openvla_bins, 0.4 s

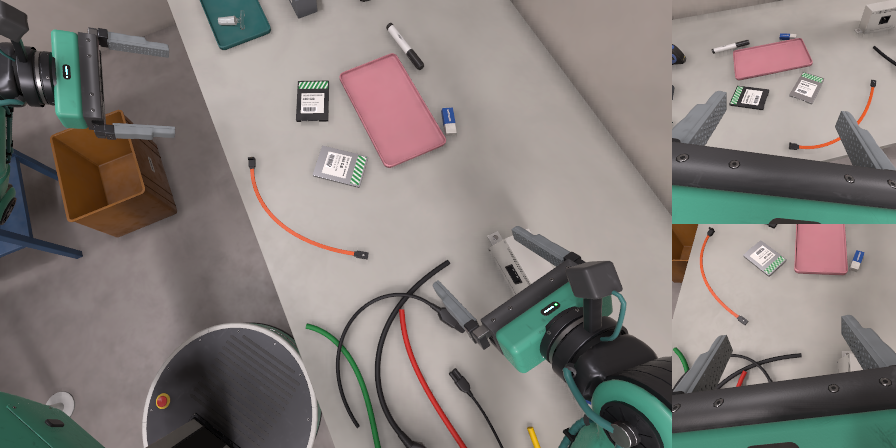R 182 50 434, -30 -44 85, 82 -57 0, 110. L -248 -191 501, 88 -7 47, 11 99 -6, 110. Camera 666, -4 -28 -96

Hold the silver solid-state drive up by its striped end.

94 79 168 107 128 82 255 163 155 133 123 110 141 255
